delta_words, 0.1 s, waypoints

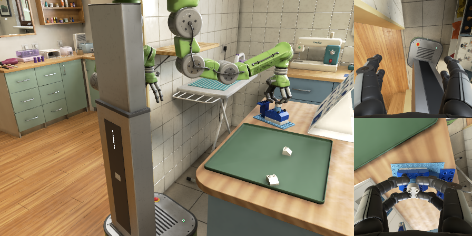R 494 441 1263, 0 100 0, -56 0 83, 10, tips 19 -13 130, 18 13 130, -18 16 132, -18 -16 132. L -163 471 1478, 0 100 0, 80 0 -59, 126, tips 18 74 147, 18 -74 147, -18 -74 147, -18 74 147. Base. Camera 549, 0 38 93, 100 1 0

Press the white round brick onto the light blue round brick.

R down 2 open 1t500500500i500501500m500488494r500512493 L right 1 cw 1 B500500500
